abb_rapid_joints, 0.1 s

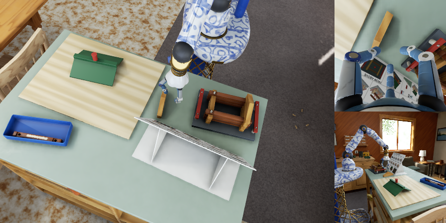R joints 22 28 -1 106 -2 45 -102, 473 -179 113, 0 -3 -100, 16 99 -3, 50, tips 0 -33 147, 29 17 146, -29 16 147. Torso joints 572. Base. Camera 1100 -248 1022, -51 4 -86, -4 100 7
MoveAbsJ [22.2,28.2,-0.6,106.4,-1.8,44.7,-102.3], vmax, fine, tool0;
g_MoveTo 50.1;
Set_thumb [0.0,-32.9,146.5];
Set_index [28.9,16.5,146.5];
Set_middle [-28.7,16.4,146.5];
Set_torso [571.7];
Set_base [0.0,0.0,0.0];

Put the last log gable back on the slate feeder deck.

MoveAbsJ [25.6,32.4,-1.1,105.5,-2.3,40.9,-105.6], vmax, fine, tool0;
g_MoveTo 50.5;
Set_thumb [0.0,-33.4,146.1];
Set_index [28.9,16.4,146.5];
Set_middle [-28.6,16.3,146.6];
Set_base [0.1,0.1,0.0];
